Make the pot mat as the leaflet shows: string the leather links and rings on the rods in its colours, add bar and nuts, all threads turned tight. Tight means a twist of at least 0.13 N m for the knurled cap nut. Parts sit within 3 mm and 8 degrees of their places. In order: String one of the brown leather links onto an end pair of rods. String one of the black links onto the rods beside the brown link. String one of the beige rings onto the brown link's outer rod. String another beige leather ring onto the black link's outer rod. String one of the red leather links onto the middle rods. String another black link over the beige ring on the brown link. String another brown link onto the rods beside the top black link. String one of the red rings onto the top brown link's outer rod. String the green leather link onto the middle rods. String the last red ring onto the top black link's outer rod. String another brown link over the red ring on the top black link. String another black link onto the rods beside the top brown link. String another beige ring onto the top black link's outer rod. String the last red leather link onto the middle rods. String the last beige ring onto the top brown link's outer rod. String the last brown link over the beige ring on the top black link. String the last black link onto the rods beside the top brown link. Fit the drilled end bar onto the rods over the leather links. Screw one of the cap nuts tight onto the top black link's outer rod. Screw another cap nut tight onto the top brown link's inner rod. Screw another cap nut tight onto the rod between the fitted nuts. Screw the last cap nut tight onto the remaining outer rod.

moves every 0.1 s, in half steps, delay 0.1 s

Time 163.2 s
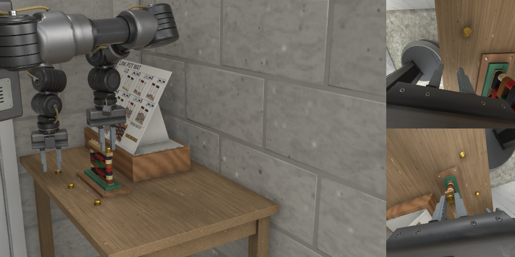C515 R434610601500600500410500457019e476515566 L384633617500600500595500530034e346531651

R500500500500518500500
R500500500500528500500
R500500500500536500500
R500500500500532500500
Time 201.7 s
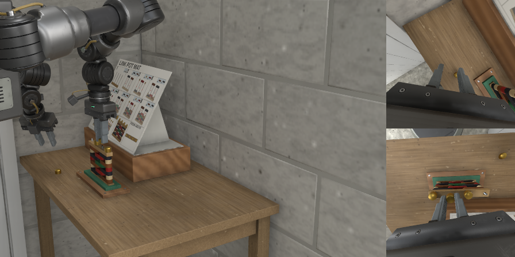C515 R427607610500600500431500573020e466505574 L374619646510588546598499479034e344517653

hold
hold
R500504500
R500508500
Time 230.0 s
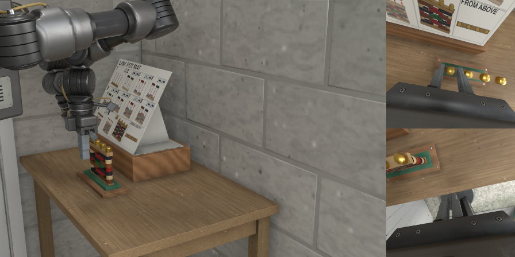C515 R423607570500600500554500416007e476509566 L416609630540588525554500416031e351514649

L498498502487432516500
L498500500478398521500e575496440
L498500498470382519500e569492441
L496500497467380513500e541496462
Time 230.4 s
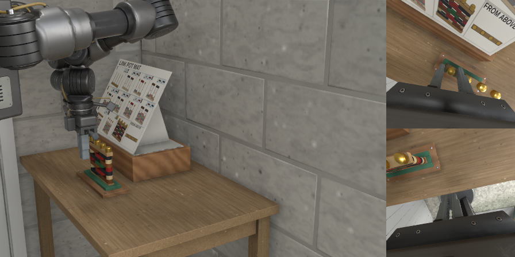C515 R423607570500600500554500416007e476509566 L416610630517594529588499452031e363514640

L496498499466380506500e522496479
L494502497466382498500e500500500
L499500496467384490500
L500502498473384489500e466526531
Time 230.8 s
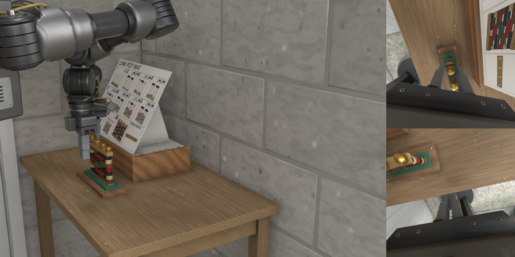C515 R423607570500600500554500416007e476509566 L415610629498600510594499533031e364514639

L500500500487382492500e478514521
L500498500496382497500e493502507
L500498498500382500500e500500502
L500498498500382500500e500496500
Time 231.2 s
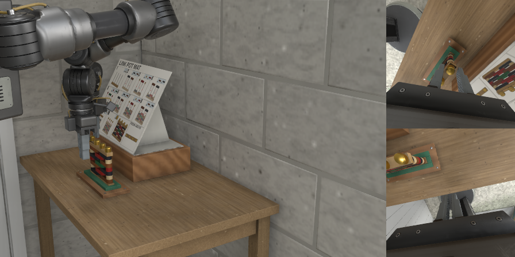C515 R423607570500600500554500416007e476509566 L415610629500600500539500592031e361516642

L500500500500384500500e500498502
L500500500500382500500e500502500
L500498500500382500500e500504502
L500498500500434500479
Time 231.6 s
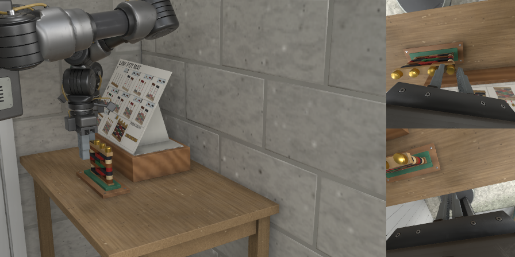C515 R423607570500600500554500416007e476509566 L415609629500600500459500591031e361517642

L500498500500524500500
L498502500500598500500
L500500500500624500500e508466491
L500500500500628500500
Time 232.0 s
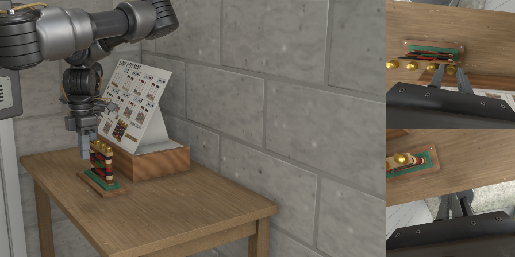C515 R423607570500600500554500416007e476509566 L415609629500600500481500598030e362513641

L500498500500626500500
L500498498500626500500e511464486
L500498498500628500500
L500498500500628500500
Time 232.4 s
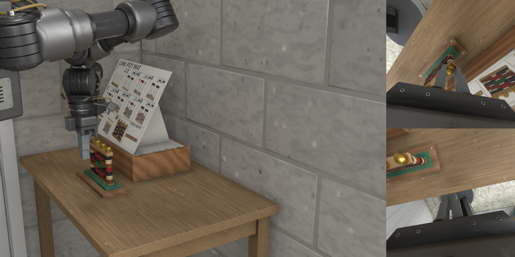C515 R423607570500600500554500416007e476509566 L415610629500600500564500577020e364506638

L500498500500628500500e503492496
L500498500500628500500e500498500
L498500500500628500500e497504504
L498500500500628498500e498498502
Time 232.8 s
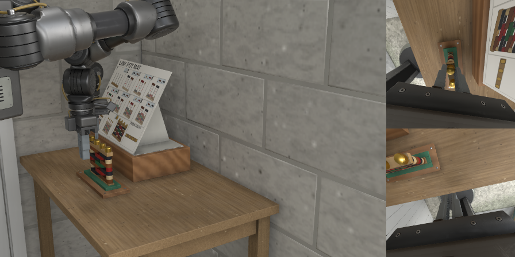C515 R423607570500600500554500416007e476509566 L415609629500600500600500509020e364505638

L500498500500626498500e500494498
L500498500500628500500e500500500
L500498500500628500500e500506502
L500500500500628500500
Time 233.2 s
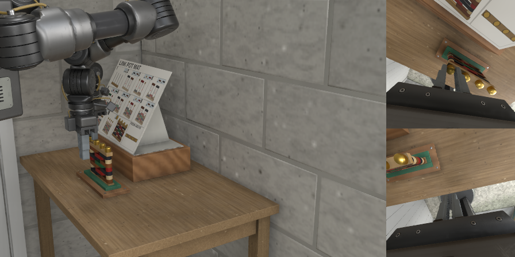C515 R423607570500600500554500416007e476509566 L415610629500600500561500421020e364505638

L500500500500628500500e500500500
L498498500500628500500e497504504
L498498500500626500500e495504505
L500500500500628500500e500500500
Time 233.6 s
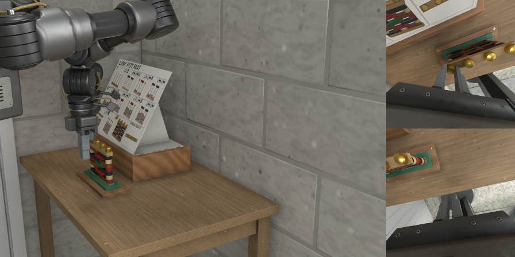C515 R423607570500600500554500416007e476509566 L415610629500600500487500401020e364505638

L500498500500630500500e500494498
L500500500500628500500e500498500
L500500500500626500500
L500500500500574500511
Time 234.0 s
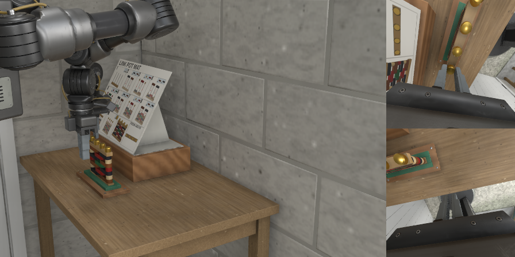C515 R423607570500600500554500416007e476509566 L415610629500600500409500458020e365504637

L500500500500480500500
L500498500500404500500
L500500500500376500500
L498500500500372500500
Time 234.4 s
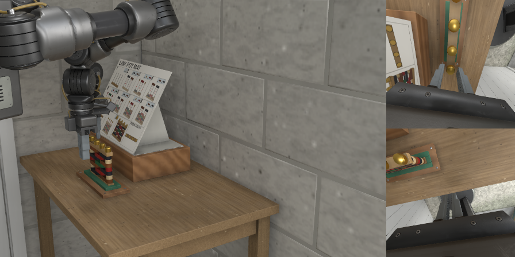C515 R423607570500600500554500416007e476509566 L415610629500600500413500450031e364506638

L498500500500372500500
L500500500500372500500
L500500500500372500500
L500500500500372500500e493526507
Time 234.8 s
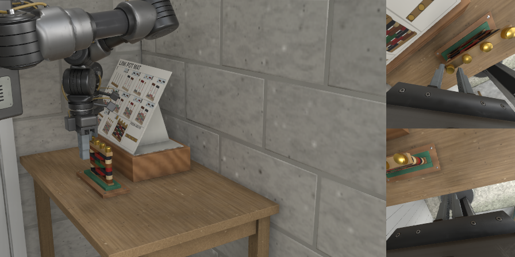C515 R423607570500600500554500416007e476509566 L415610629500600500495500400031e361515642

Re500498500 L500500500500372500500e497514504
Re500496500 L500500500500374500500e502502498
L500498500500372500500e500498500
L500500498500372500500e500500500
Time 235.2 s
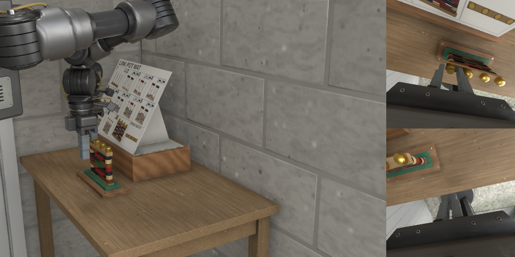C515 R423607570500600500554500416007e476508567 L415610629500600500575500434031e361516642

L500500498500374500500e500500498
L498502500500372502500e502506500
Re498496500 L500496502500372500500e502496498
L500502500500374500500e502494498
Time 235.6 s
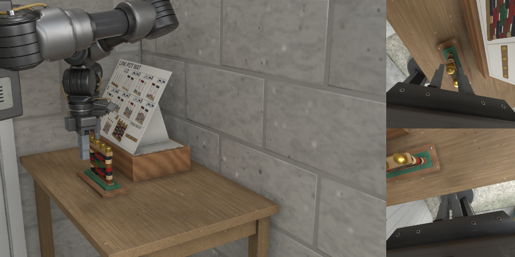C515 R423606570500600500554500416007e475508567 L415609629500600500598500518031e361516642

L500500498500372500500e502500502
L500498500500372500500e500500500
L498500500500372500500e500498502
Re500500500 L500500500500374500500e500500500
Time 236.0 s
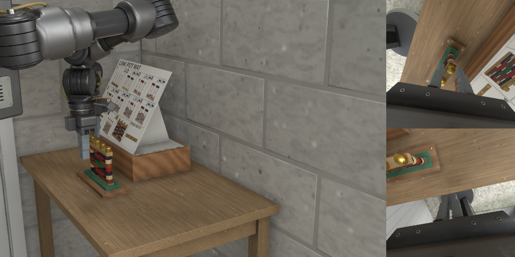C515 R423607570500600500554500416007e475508566 L415610629500600500547500588031e361516642

Re500496500 L500498500498372500500e500498500
L500500498498374500500e498506502
L500500500500372500500
L498500500500400500500
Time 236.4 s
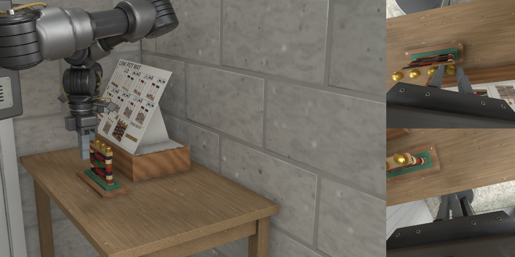C515 R423607570500600500554500416007e475508567 L415610629500600500462500592031e361518642

L498500502500446500500
hold
hold
L500500498500500500500
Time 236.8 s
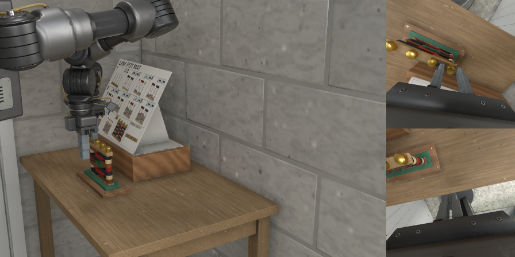C515 R423607570500600500554500416007e475508567 L415610629500600500432500573031e360520643

hold
hold
L500500500500550500478e505480497
L500500500500600500500
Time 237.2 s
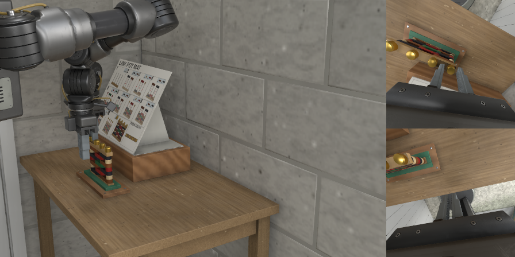C515 R423607570500600500554500416007e475508567 L415610629500600500432500573031e360520643

L500498500500626500500
L498500498500628500500
L500500500500628500500e508464491
L500500500500628500500
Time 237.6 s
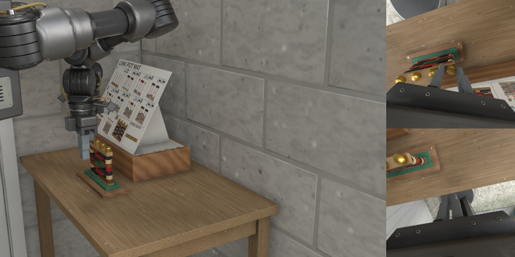C515 R423607570500600500554500416007e475508567 L415610629500600500503500600031e361514642

L500498500500628500500
L500498500500628500500
L500498500500626500500
L500498500500628500500
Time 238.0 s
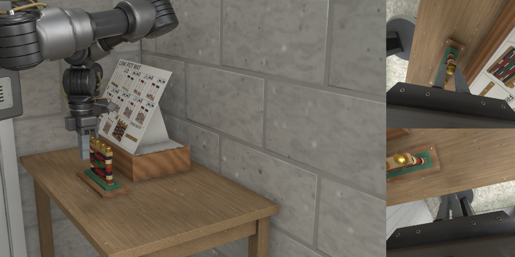C515 R423607570500600500554500416007e475508567 L415610629500600499586500551020e364506638

L500498500500628498500e503492496
L500498500500628498500e497504504
L500498500500626498500
L500498500500626498500e500498500
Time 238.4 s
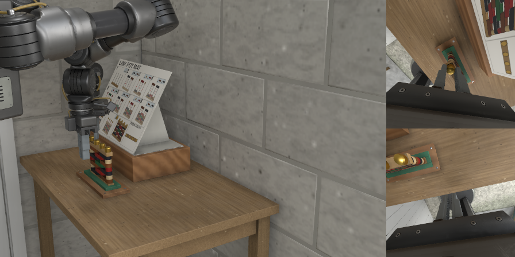C515 R423607570500600500554500416007e475508567 L415610629500600500597500475020e364505638

L500498500500628498500e497504504
L500500500500628500500e497506504
L500500500500626500500e500500500
L500500498500626500500e500500500
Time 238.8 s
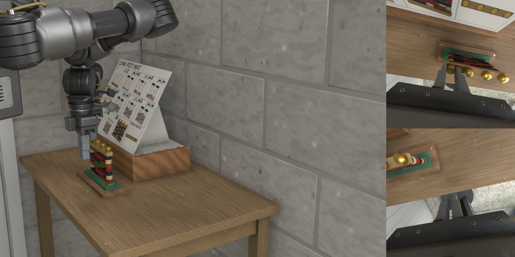C515 R423607570500600500554500416007e475508567 L415610629500600500530500405020e364505638

L500498498500626500500e500500500
L500498498500630500500e500500500
L500500498500628500500e500494498
L500500500500626500500e500500500
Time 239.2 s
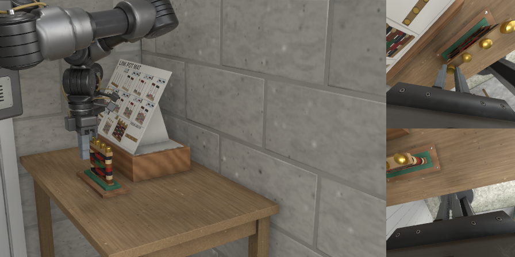C515 R423607570500600500554500416007e475508567 L415610629500600500445500417020e365505637

L500500500500626500500e498500502
L500500500498612500510e498498502
L500500498500530500500
L498500498500436500500
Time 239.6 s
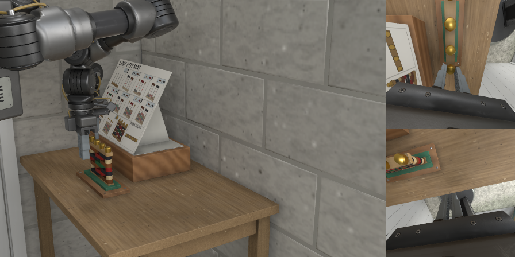C515 R423607570500600500554500416007e475508567 L415610629500600500403500476020e365505637

L498500500500384500500
L500498502500372500500
L500500502500372500500
L500500500500372500500
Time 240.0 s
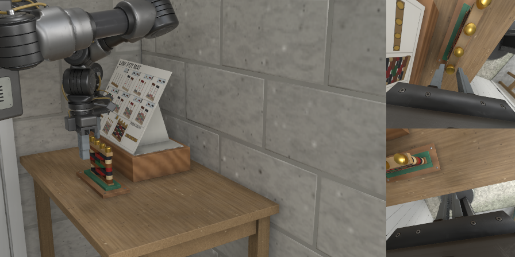C515 R423607570500600500554500416007e475508567 L415610629500600500443500418030e362512641

L500500500500372500500
L500500500500374500500e495520507
Re500500500 L498500498500372500500e498510502
L498500500500374500500e502500498
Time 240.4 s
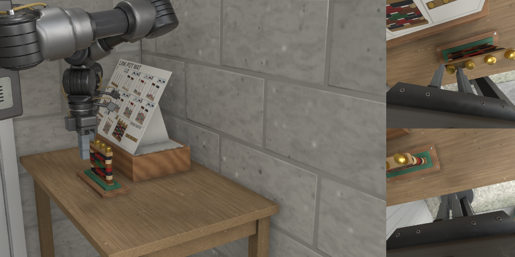C515 R423607570500600500554500416007e475508567 L415610629500600500529500404030e361516642

L500500500500374500500e500500500
L502500500500372500500e502498500
Re500504498 L500502498500372502500e502500498
Re500496498 L500496500500372500500e500498498
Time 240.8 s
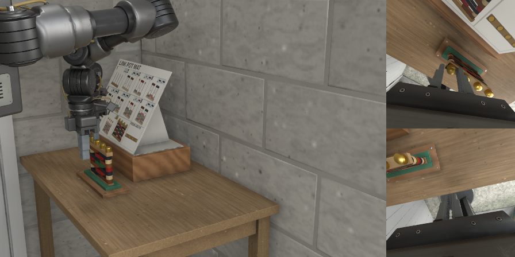C515 R423607570500600500554500416007e475508567 L415610629500600500593500463030e361516642

Re498498500 L498498500500372500500e500500500
L498498500500372500500e500498502
L500500500500372500500e502500500
L500500500500372500500e500500500
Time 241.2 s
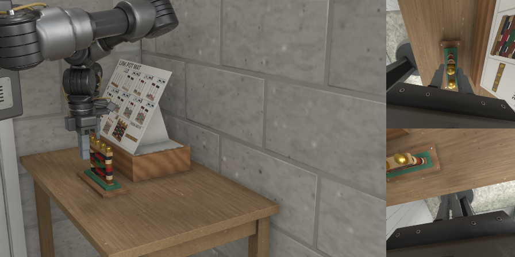C515 R423607570500600500554500416007e475508567 L415610629500600500592500539030e361516642

L500502498500374500500e500504498
R500498500 L500500500500374500500e500502500
Re500496500 L500498500498372500500e502496498
L498500500498370500500
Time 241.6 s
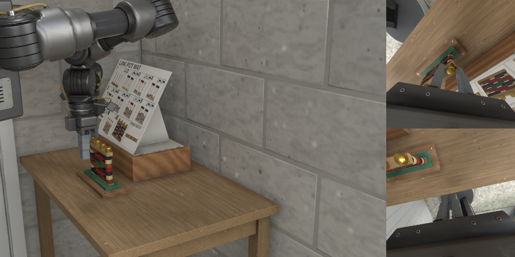C515 R423606570500600500554500416007e475508567 L415610629500600500516500599030e361516642

L500498500500372500500e500504502
L500502500500388500479e502504502
L500500500500472500500
L500500498500564500500
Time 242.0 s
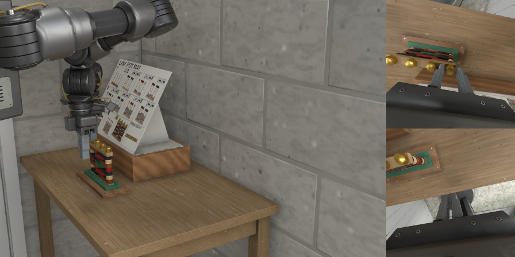C515 R422607570500600500554500416007e475508567 L415610629500600500445500583030e361517642

L500500500500616500500e507468493
L500500500500626500500
L500500500500628500500
L500500500500628500500e513466484
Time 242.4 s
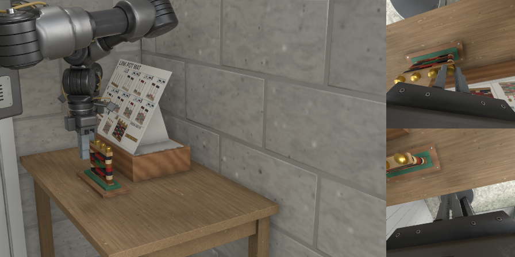C515 R422607570500600500554500416007e475508567 L415610629500600500514500599020e362511641

L500500498500628500500
L498500498502626500500
L500500498500626500500e506482491
L500500500500628500500e503494496
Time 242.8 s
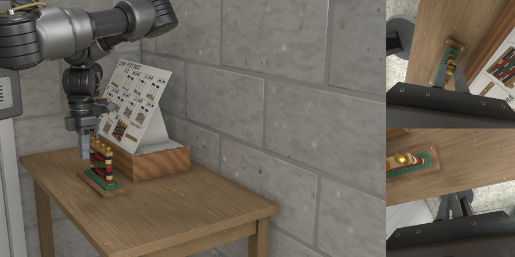C515 R422607570500600500554500416007e475508567 L415610629500600500586500551020e364505638

L500500500500628500500e500500500
L500500500500628498500e497504504
L500500500500626500500e497506504
L500500500500626500500e497506504
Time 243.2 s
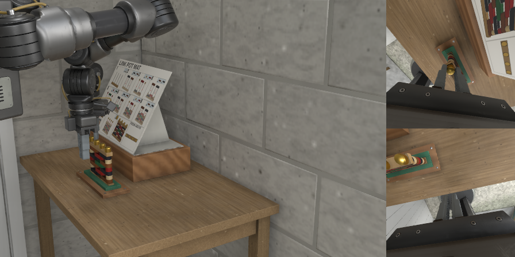C515 R423607570500600500554500416007e475508567 L415610629500600500597500475020e364505638

L500500500500628500500e500500500
L500500500500628500500e500498500
L500500500500628500500e500498500
L500500500498628500500e498498502
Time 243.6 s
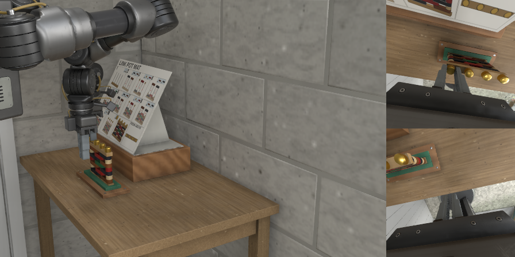C515 R423607570500600500554500416007e475508567 L415610629500600500531500405020e365506638

L500500500498626500500e498498502
L498500500498628500500e498498502
L498500500500626500500e498498502
L498500500500626500500e497506504
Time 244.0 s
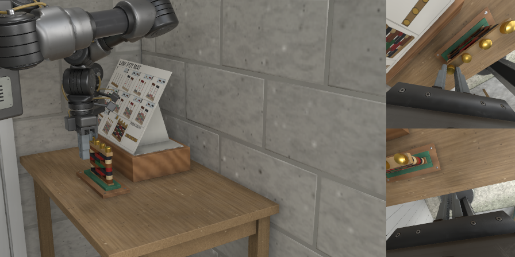C515 R423607570500600500554500416007e475508567 L415610629500600500445500417020e365505638

L500500500500628500500
L500500500500620500500e500500500
L500500500500578500500
hold
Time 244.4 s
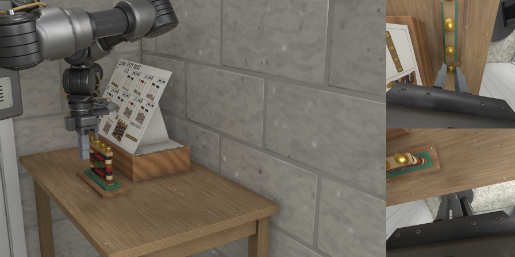C515 R423607570500600500554500416007e475508567 L415610629500600500401500486020e364505638

hold
hold
L500500500500450500511
L500500500500400500500
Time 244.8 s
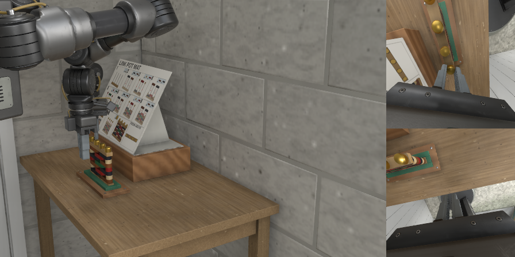C515 R423607570500600500554500416007e475508567 L415610629500600500401500490020e364506638

L500500500500374500500
L500502502500372500500
L500500500500374500500
L498500500500374500500
